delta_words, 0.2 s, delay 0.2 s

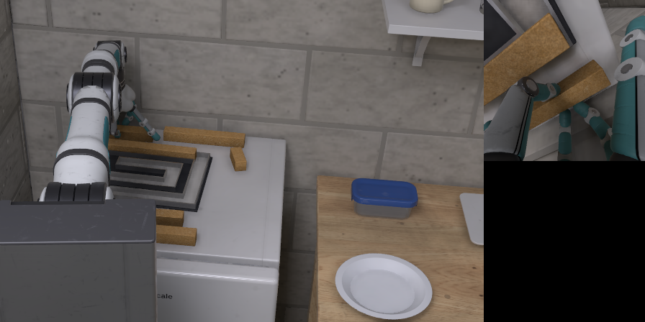R -277 1134 1855, 2 97 24, 7 -24 97, 29, tips 0 -23 146, 107 -35 134, 12 18 145, -12 19 145, -108 -35 134. Base. Camera 2016, 3 55 83, 100 -5 0

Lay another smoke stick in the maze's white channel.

R right 1 up 23 tipaway 0 close 16t500517491i493502506m495489494r504489496l508502506 B500500500
